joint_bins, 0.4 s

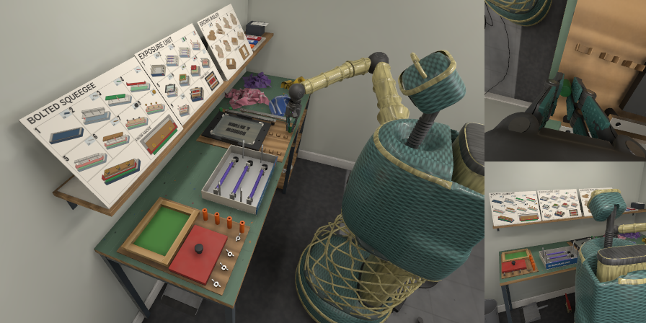R joints 133 65 44 124 -79 -76 -48, 593 -348 45, 0 0 -100, 99 15 0, 17. Torso joints 492. Camera 242 929 937, 34 -65 -68, -88 -48 2

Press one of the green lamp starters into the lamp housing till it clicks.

129 123 135 126 135 124 130 0 128
